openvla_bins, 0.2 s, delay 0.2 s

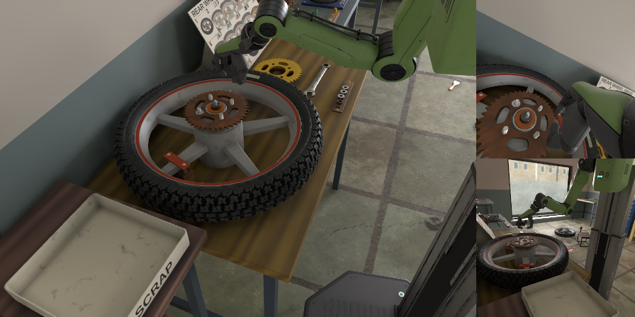R -22 -203 1010, -3 74 68, -74 -47 48, 12, tips 17 28 106, 18 66 108, 6 43 74, -10 40 66. Base. Camera 777, -6 -71 -70

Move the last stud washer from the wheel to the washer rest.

110 144 130 128 120 115 31 128 128 128 128 128 128 128 128 128 128 128 128 128 128 128
